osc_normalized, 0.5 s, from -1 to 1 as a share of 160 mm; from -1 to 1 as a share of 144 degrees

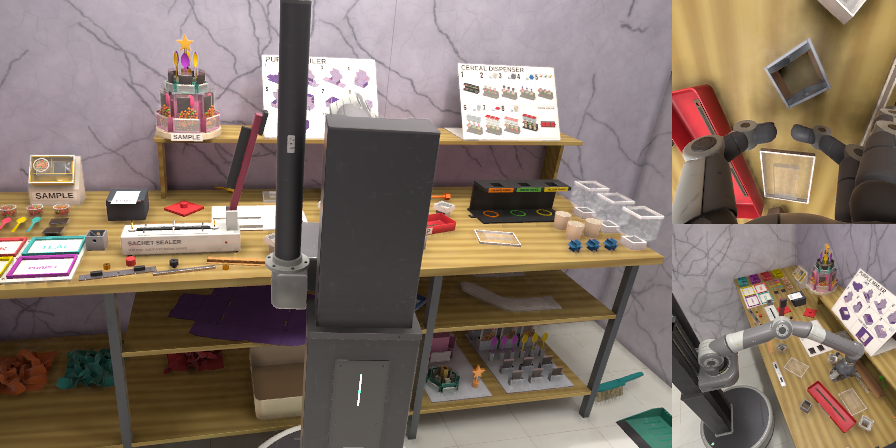R 750 -135 38, -14 -1 -99, 98 14 -14, 17, tips 0 -21 158, 30 122 159, 0 19 160, -30 125 157. Base. Camera -1008 149 739, 91 -8 -40, -6 -100 7

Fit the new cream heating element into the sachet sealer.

[0.007, 0.016, -0.092, 0.000, 0.000, -0.003, 0.79, 0.000, 0.000, 0.000, 0.000, 0.000, 0.000, 0.000, 0.000, 0.000, 0.000, 0.000, 0.000, 0.000, 0.000, 0.000]
